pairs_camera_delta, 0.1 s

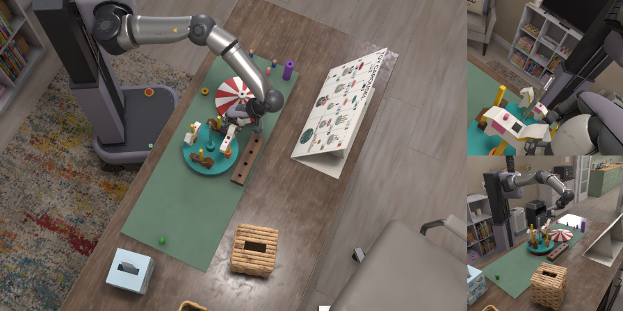R -6 -87 1564, -17 61 78, -90 -42 14, 8, tips 13 24 104, 13 52 105, 5 38 53, -8 36 47. Base. Camera 1671, 4 -35 -93

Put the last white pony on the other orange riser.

position x=+0 y=+2 z=+5 rotation rx=+0.0 ry=+0.2 rz=+0.0 grip=-8 thumb thumb_x=+1 thumb_y=+14 thumb_z=-4 index index_x=+2 index_y=-13 index_z=-5 middle middle_x=+0 middle_y=+0 middle_z=+1 ring ring_x=+0 ring_y=+0 ring_z=+0 | base forward=+0 left=+0 turn_left=+0.0
